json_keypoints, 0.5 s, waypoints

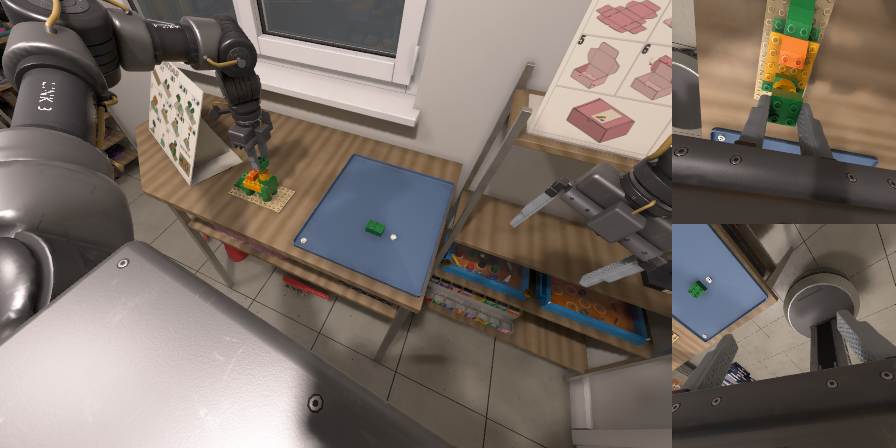R 468 -131 286, -5 21 -98, -32 -93 -18, 110. L 520 521 143, 0 0 -100, 99 10 0, 30. Camera 115 38 626, 53 31 -79, 51 -86 0
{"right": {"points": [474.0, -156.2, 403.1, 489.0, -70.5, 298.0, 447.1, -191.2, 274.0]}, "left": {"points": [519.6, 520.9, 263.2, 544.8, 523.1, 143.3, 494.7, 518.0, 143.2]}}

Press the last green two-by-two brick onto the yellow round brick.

{"right": {"points": [473.8, -156.2, 403.2, 488.8, -70.5, 298.1, 446.9, -191.2, 274.1]}, "left": {"points": [519.7, 520.0, 251.8, 530.1, 520.7, 131.9, 510.0, 518.7, 131.8]}}
